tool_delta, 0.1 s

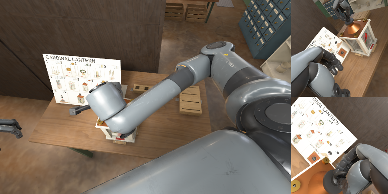R -129 462 271, -2 100 2, -16 -2 99, 4, tips 7 38 120, 24 55 123, 6 61 124, -14 42 56. L -433 428 110, 0 100 -1, -60 -1 -80, 45, tips 17 -16 123, 26 -77 125, 6 -77 125, -13 -40 66. Base. Head -23 57. Camera 1595, 0 84 54, 100 0 0

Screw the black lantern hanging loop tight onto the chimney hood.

R495499504501498502496t514529486i499487494m500483491r500500501 L502498499500500500500t500500500i501500500m500500500r500500500
